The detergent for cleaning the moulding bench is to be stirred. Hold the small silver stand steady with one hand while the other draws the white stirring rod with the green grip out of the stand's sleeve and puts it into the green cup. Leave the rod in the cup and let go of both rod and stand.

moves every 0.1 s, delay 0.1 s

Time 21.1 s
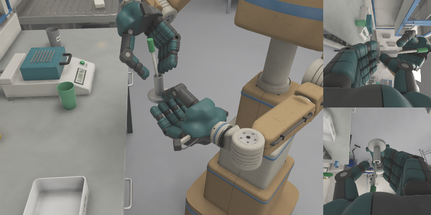C538 R498604433537573442588494548043t500463680i543532683m514532683r486532683l457532683e499604534 L507631421434508575493400504006t500520679i543489683m514489683r486489683l457489683e615614424

R496466502493510492500
R497472502495509493500
R499480501496506495500
R500487501497503497500
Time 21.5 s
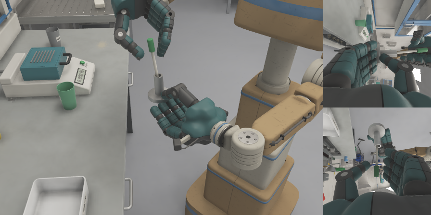C538 R495592434536564432592486536042t500464680i543532683m514532683r486532683l457532683e493598543 L507631421434508575493400504006t500520679i543489683m514489683r486489683l457489683e615613424

hold
hold
hold
hold
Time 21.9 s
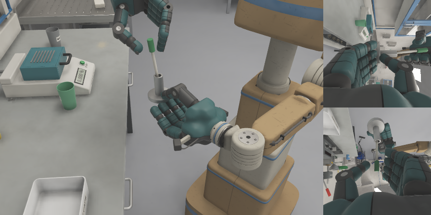C538 R495590434536562430593485534042t500465680i543532683m514532683r486532683l457532683e493597544 L507631421434508575493400504006t500520679i543489683m514489683r486489683l457489683e615613424

R502498499t500502500i500498500m500498500r500498500l500498500
R503499498t500504500i500496500m500496500r500496500l500496500
Ri500496500m500496500r500496500l500496500
R502498499t500504500i500496500m500496500r500496500l500496500
